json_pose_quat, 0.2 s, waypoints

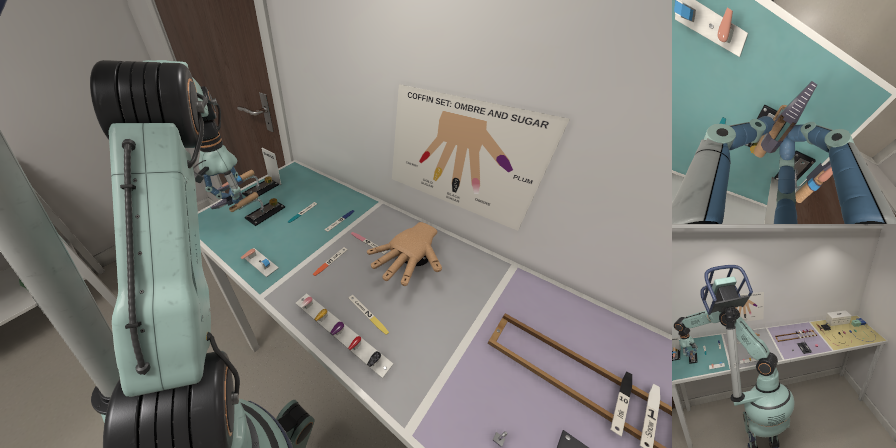R 292 470 963, 1 -5 -100, 0 100 -5, 14, tips 0 -22 147, 7 9 142, -8 9 142. Base. Camera 22 -243 1449, 51 55 -66, 69 -72 -6
{"arm": {"position": [0.292, 0.470, 0.963], "rotation": [0.004, -0.001, 1.000, -0.026], "gripper": 0.014, "thumb": [0.000, -0.022, 0.147], "index": [0.007, 0.009, 0.142], "middle": [-0.008, 0.009, 0.142]}, "base": [0.000, 0.000, 0.000]}

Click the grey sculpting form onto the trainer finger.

{"arm": {"position": [0.293, 0.470, 0.963], "rotation": [0.005, -0.001, 0.999, -0.032], "gripper": 0.000, "thumb": [0.000, -0.010, 0.142], "index": [0.005, 0.001, 0.140], "middle": [-0.007, 0.003, 0.141]}}
